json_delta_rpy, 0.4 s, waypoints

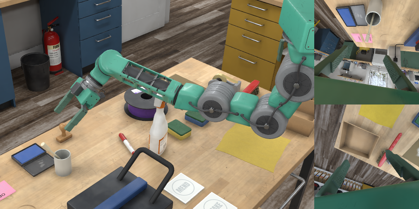R 550 32 298, 0 0 -100, 0 100 0, 104. L 191 920 234, -30 63 -71, -90 -43 0, 104. Base. Camera -986 692 1081, 83 -6 -55, -4 -100 5

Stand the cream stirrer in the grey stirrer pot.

{"done": true}
